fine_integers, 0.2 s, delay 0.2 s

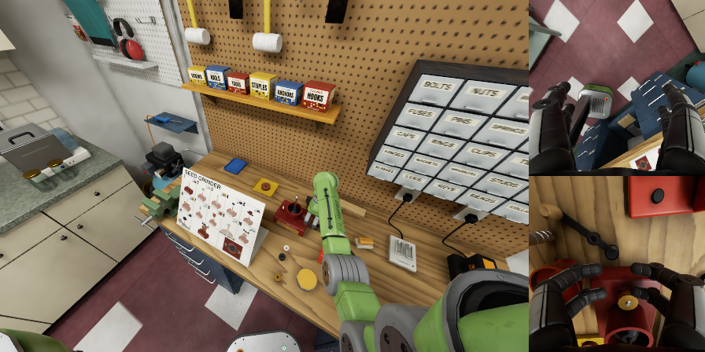R 542 -278 68, 0 1 -100, -79 62 1, 34, tips 19 -25 131, 18 25 131, -18 27 131, -18 -22 129. L 177 668 257, 0 0 -100, 99 15 0, 126, tips 18 74 147, 18 -74 147, -18 -74 147, -18 74 147. Base. Head -6 44. Camera 110 -6 801, 71 -7 -70, -10 -99 0
54216,-27816,6816,13761,-28233,-115,3424,1868,-2534,13066,1842,2490,13076,-1842,2691,13106,-1842,-2198,12912,17715,66809,25685,20405,23854,7,12610,1842,7400,14658,1842,-7406,14655,-1842,-7406,14654,-1842,7407,14654,0,0,0,-1003,7760

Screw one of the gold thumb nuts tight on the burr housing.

55402,-25610,6722,13768,-28251,-53,3403,1866,-2490,13077,1842,2459,13096,-1842,2419,13004,-1842,-2424,13075,18011,66762,25669,20424,23860,-27,12610,1842,7402,14656,1842,-7410,14652,-1842,-7410,14652,-1842,7410,14652,-22,13,-7,-1011,7757
